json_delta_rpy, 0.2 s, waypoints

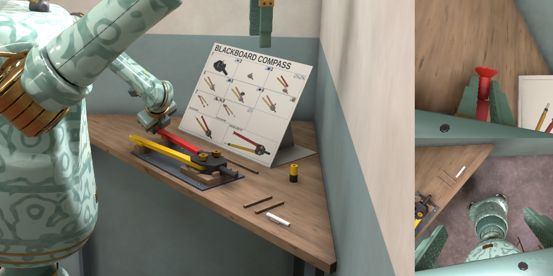R 471 -84 445, 0 0 -100, -10 -100 0, 110. L 336 580 46, 4 71 -70, 83 37 42, 17. Base. Camera 168 -1223 662, 17 93 -34, 98 -18 0

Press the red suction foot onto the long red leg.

{"right": {"position": {"x": 0.8, "y": -1.5, "z": -0.5}, "rotation": {"roll": 0.1, "pitch": 0.1, "yaw": 0.0}}, "left": {"position": {"x": 3.6, "y": -9.3, "z": 1.5}, "rotation": {"roll": -0.6, "pitch": -0.2, "yaw": -0.3}, "grip": 0.07}, "base": {"forward": 0.0, "left": -0.1, "turn_left": 0.0}}
